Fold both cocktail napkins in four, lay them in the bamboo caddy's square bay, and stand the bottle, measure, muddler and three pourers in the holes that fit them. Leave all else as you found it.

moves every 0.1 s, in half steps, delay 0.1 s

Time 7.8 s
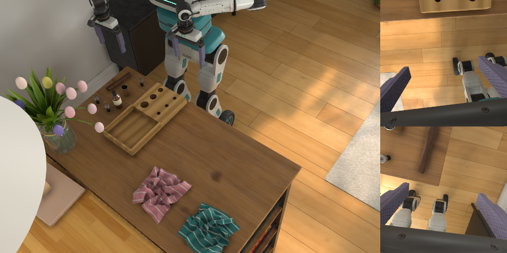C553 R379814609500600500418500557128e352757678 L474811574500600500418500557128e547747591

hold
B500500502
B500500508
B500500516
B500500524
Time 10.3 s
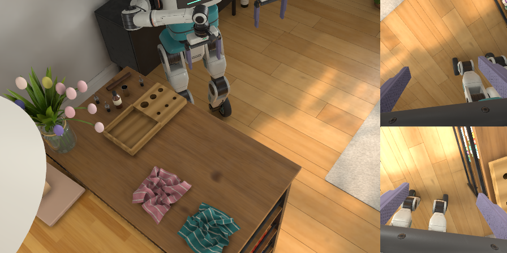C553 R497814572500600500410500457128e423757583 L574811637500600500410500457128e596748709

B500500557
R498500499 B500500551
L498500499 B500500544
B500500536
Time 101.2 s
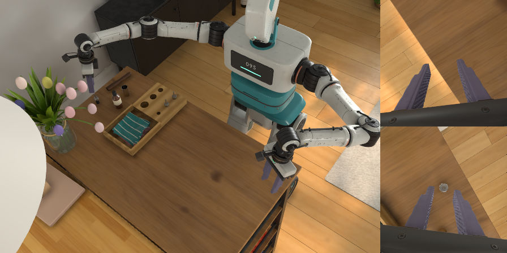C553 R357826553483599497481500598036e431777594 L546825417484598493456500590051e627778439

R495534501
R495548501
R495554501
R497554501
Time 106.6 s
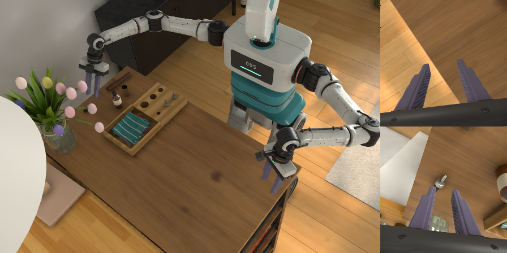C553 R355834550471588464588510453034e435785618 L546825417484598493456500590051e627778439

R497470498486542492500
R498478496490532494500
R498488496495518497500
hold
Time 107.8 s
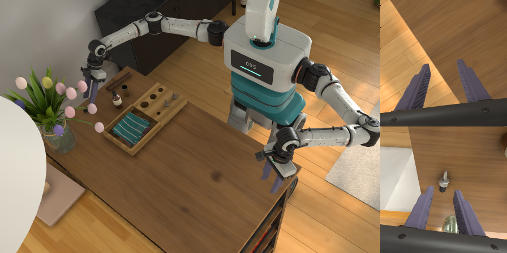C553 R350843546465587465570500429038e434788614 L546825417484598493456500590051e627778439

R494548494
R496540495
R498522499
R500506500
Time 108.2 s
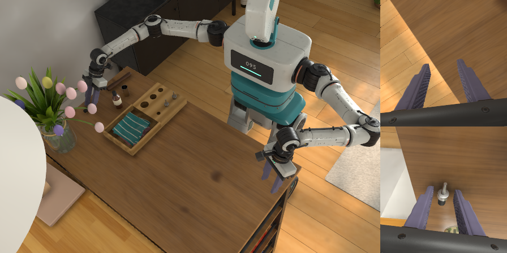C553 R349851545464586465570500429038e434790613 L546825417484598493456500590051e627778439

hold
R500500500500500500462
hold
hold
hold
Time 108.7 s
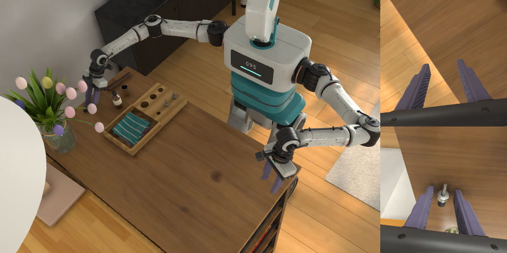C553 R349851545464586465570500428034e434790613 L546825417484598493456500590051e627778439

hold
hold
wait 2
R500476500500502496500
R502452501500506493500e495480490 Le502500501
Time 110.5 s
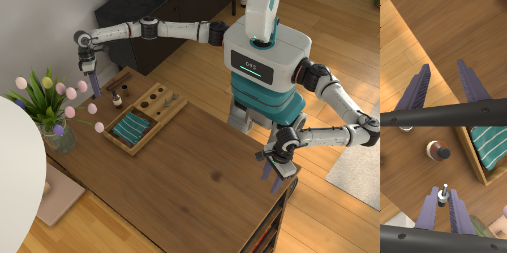C553 R369823541507594467509467406020e430778594 L546825417484598493456500590051e627778440

R555474486497530466500
R559476487497530463500
R568480485497530463500
R575486480497532463500
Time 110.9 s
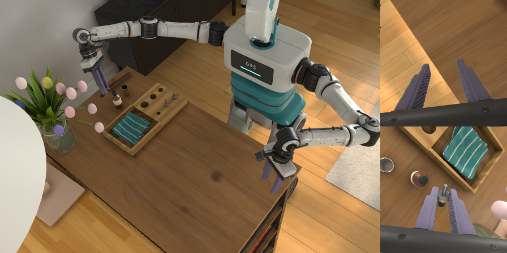C553 R382817538523589461478466409020e431779598 L546825417484598493456500590051e627778440

R581490478495532462500
R586494477495530462500
R589496476495530462500
R590496475495530462500
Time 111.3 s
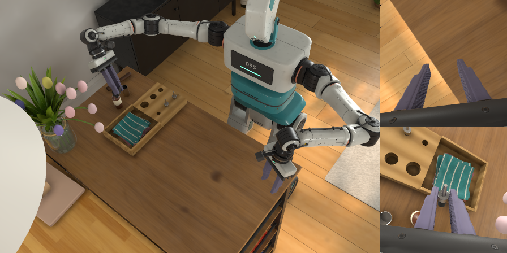C553 R400815533536580452449474418020e433784611 L546825417484598493456500590051e627778440

R588494474495530462500
R587494475495530462500
R587496475495532462500
R585504474496530465500
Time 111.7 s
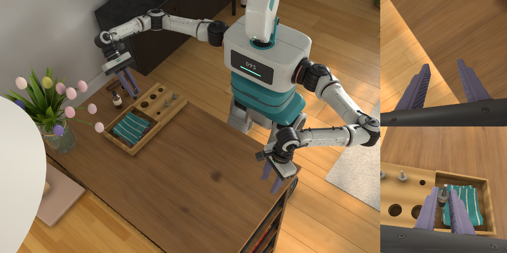C553 R419814528544567441426489433020e439786625 L546825417484599493456500590051e627778440

R573534479496520476500
R556566485496510488500
R538570490
R525556494
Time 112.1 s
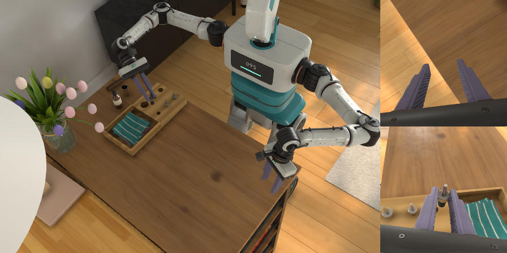C553 R433824524546559433417500443020e444787633 L546825417484598493456500590051e627778440

R512530496
R504510498
hold
R499502502501500498500
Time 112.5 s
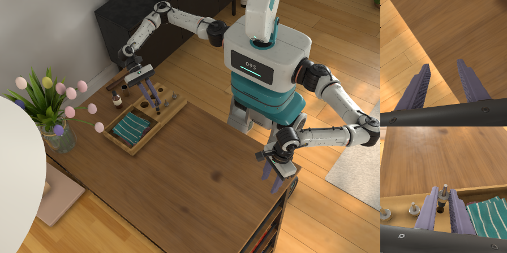C553 R436829524545559433417499444020e444787633 L546825417484598493456500590051e627778440

hold
R500500500
R501502498
R501514498
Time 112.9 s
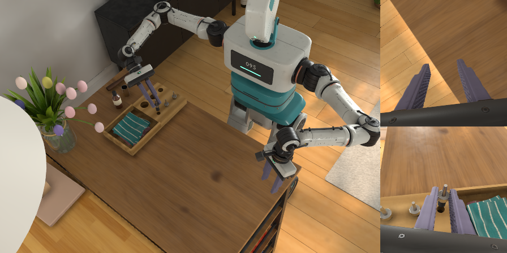C553 R436829524546559433417500444020e444787633 L546825417484598493456500590051e627778440

R500526500
R498528499
R498526499
R500524500
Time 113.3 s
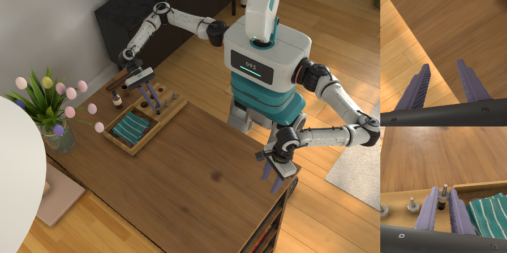C553 R436835523546559433418500443020e443788632 L546825417484598493456500590051e627778440

R500524500
R500528500
R500528500
R500518500
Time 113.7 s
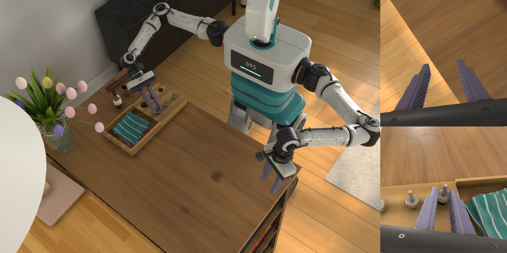C553 R436841524546559433418500443020e443788632 L546825417484598493456500590051e627778440

hold
hold
R500502500502500501504
hold
R500500500500500500513
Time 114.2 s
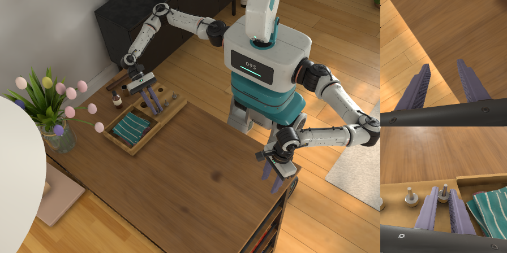C553 R436841524546559433417500443020e443788632 L546825417484598493456500590051e627778440

hold
hold
hold
R500492500
R500478500
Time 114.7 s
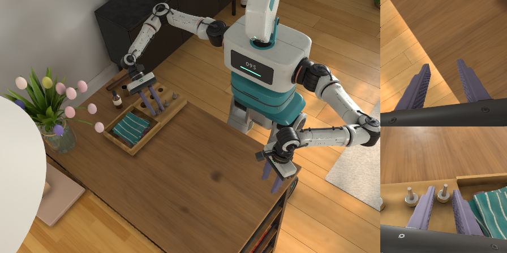C553 R436841524546559433417500444033e443788632 L546825417484598493456500590051e627778440

R500456500
R500436500
R490432508504498505503
R477444523512496512500
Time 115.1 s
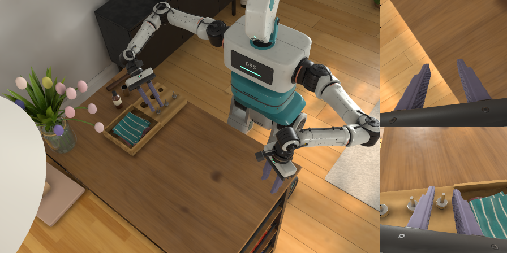C553 R435830524545559434418500443033e444787633 L546825417484598493456500590051e627778440

R456466541521492520505
R435492561531488526500
R422506572537486532505
R420510575538484534500
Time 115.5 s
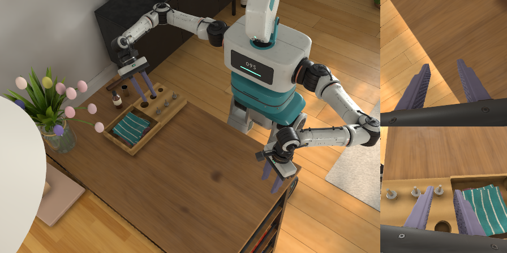C553 R424825534538577449422497438041e441787628 L546825417484598493456500590051e627778440

R420508575539484535500
R420508575539486535500
R418506574539486535504
R421504574538486534500
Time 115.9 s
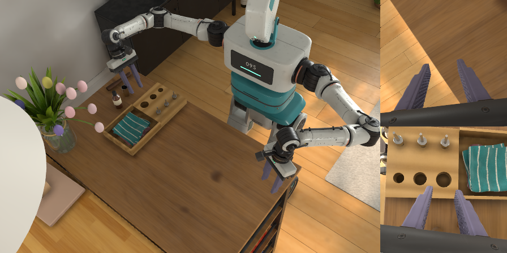C553 R407826551520595476430497429045e437786622 L546825417484598493456500590051e627778440

R431504564534488530500
R444502550526490523500e497490489
R462502533519492516500
hold
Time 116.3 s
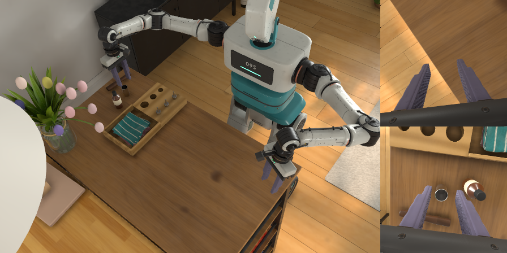C553 R393826563502600498436500423045e436784619 L546825417484598493456500590051e627778440

R498502503
hold
hold
R497522501
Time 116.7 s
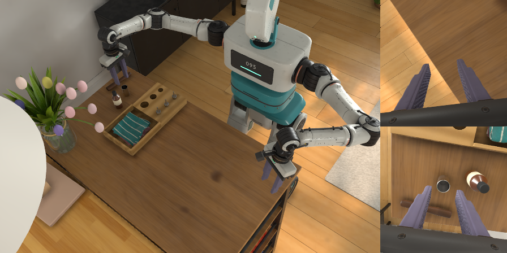C553 R392826564500600500437500422045e436784619 L546825417484598493456500590051e627778440

R497546501
R498562503
R500568504
R501562503
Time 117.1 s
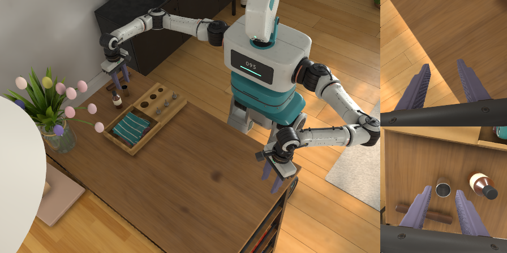C553 R391839564500600500437500422045e437787622 L546825417484598493456500590051e627778440

R500548500
R500526500
R500510500
hold
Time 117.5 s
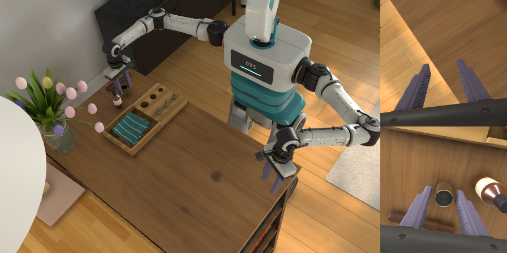C553 R391845565500600500437500422045e438788623 L546825417484598493456500590051e627778440

R501500498500500500460
R501498498500500500460
R500498500500500500460
R500500500500500500465
hold
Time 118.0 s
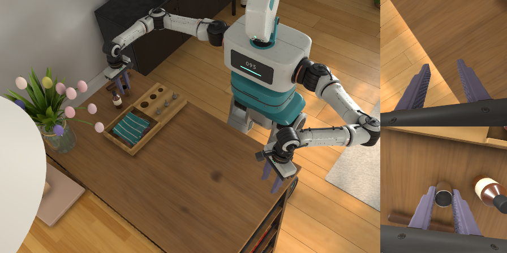C553 R392845564500600500437500422030e438788623 L546825417484598493456500590051e627778440

R500500500
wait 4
R500480500
R500458500
R507434497
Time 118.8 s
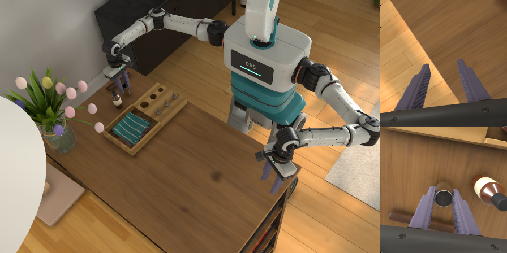C553 R392841564500600500437500422030e437787622 L546825417484598493456500590051e627778440

R519426492500498500500
R546446481500492500500
R576474471500488500500
R589492465500488500500
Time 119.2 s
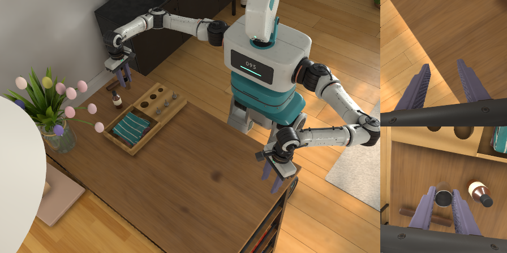C553 R401829560499600500441499419030e437786622 L546825417484599493456500590051e627778440

R592502464501488498500
R589506465502488497500
R585504467499488497500
R570504472499490497500
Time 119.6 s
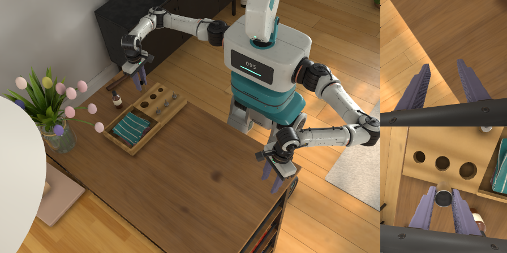C553 R420830553499600500448500414030e437786622 L546825417484599493456500590051e627778440

R551504482499494497500
R528502489499496497500
hold
hold
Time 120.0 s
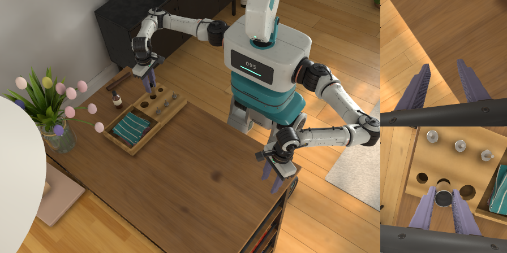C553 R427830550500600500451500413030e437786621 L546825417484598493456500590051e627778440

hold
R497514501
R496528502
R497530501
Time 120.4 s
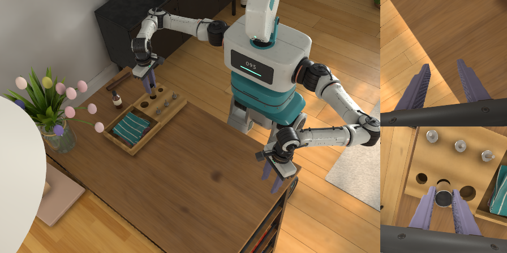C553 R427833551500600500451500413030e437786622 L546825417484598493456500590051e627778440

R497524501
R500522500
R500524500
R500526500
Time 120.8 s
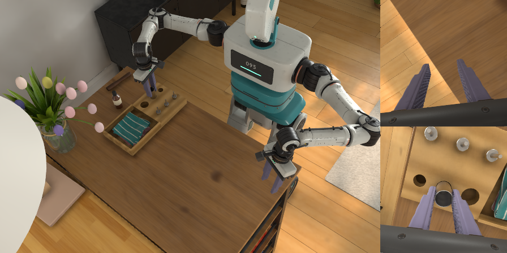C553 R427839551500600500451500413030e438787623 L546825417484598493456500590051e627778440

R500526500
R500516500
R500506500
hold
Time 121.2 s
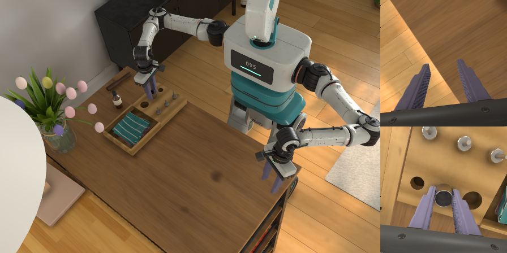C553 R427842551500600500451500413030e438788624 L546825417484598493456500590051e627778440

hold
hold
hold
R500500500500500500510
R500500500500500500509
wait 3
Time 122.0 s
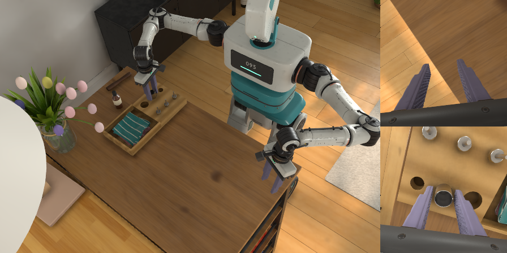C553 R427842551500600500451500413039e438788624 L546825417484598493456500590051e627778440

hold
R500494500500500500505
R500484500
R500464500
R500440500e495486490 Le502500501
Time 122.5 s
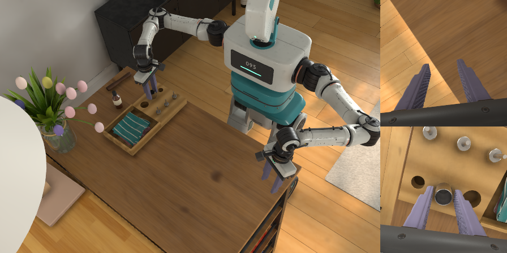C553 R427838551500600500451500413042e438787623 L546825417484598493456500590051e627778440

R496422500500498500500e492484479
R489416498500496500500e489484475
R465434495500488500503e486488468
R425464492502474501500e485492463
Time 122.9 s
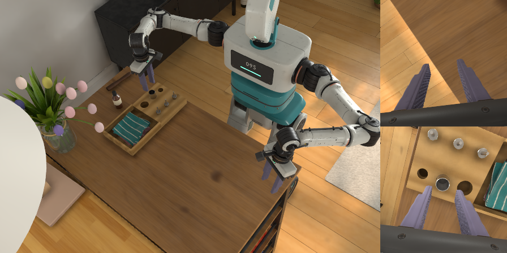C553 R423822550500600499455499411047e436784618 L546825417484598493456500590051e627778440

R400490489503464499503e486492461
R392500489500462500500e485494458
R392500489499462502500
R394500490501462503500
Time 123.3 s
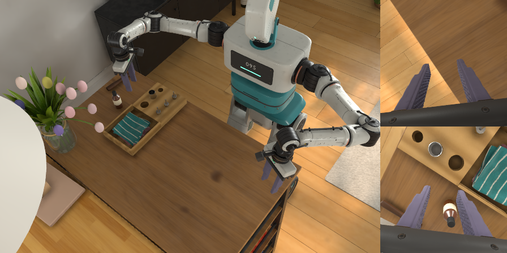C553 R401820548501600500481500402050e432783609 L546825417484598493456500590051e627778440

R406500490501468503504
R426502491501474503500
R452502494500482504500
R478502498
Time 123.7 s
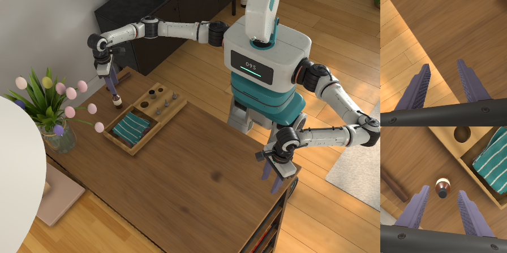C553 R385820546501600500501500400054e430781598 L546825417484598493456500590051e627778440

hold
hold
R497520501
R497540501
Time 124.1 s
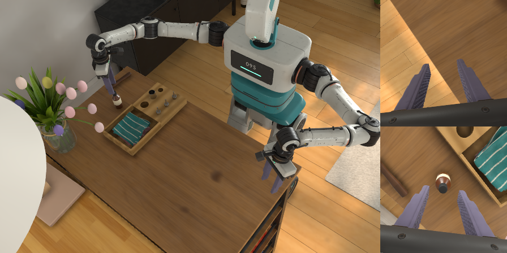C553 R384822546500600500502500400054e430781599 L546825417484598493456500590051e627778440

R496558502
R495570501
R497568501
R500558500
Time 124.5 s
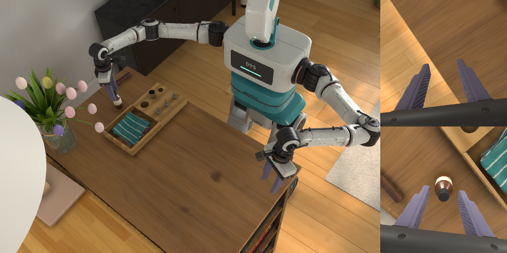C553 R384835546500600500502500400054e431786602 L546825417484598493456500590051e627778440

R500550500
R500542500
R500524500
R500508500
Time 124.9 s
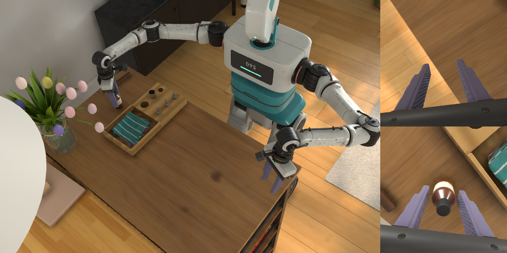C553 R384844546500600500502500400054e431789603 L546825417484598493456500590051e627778440

hold
R499500502500500500460
R499500502500500500460
R500500500500500500460
hold
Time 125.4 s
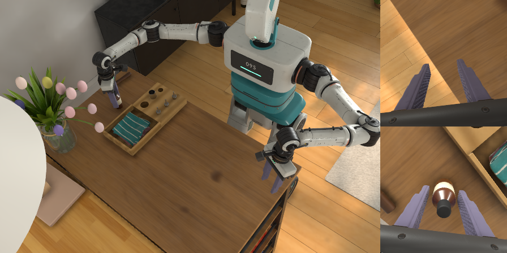C553 R383844546500600500502500400053e431789603 L546825417484598493456500590051e627778440

R500500500500500500460
R500500500500500500490
R500500500500500500490
R500500500500500500490
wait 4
R500480500
R500460500
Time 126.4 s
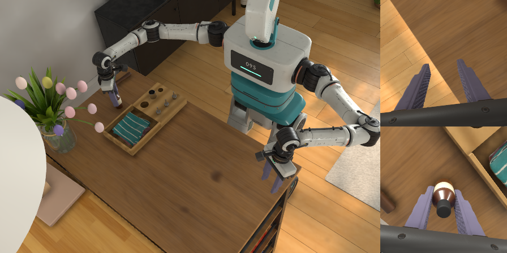C553 R384844546500600500502500400037e431789603 L546825417484598493456500590051e627778440

R504438498
R514428497
R541442490
R570468484
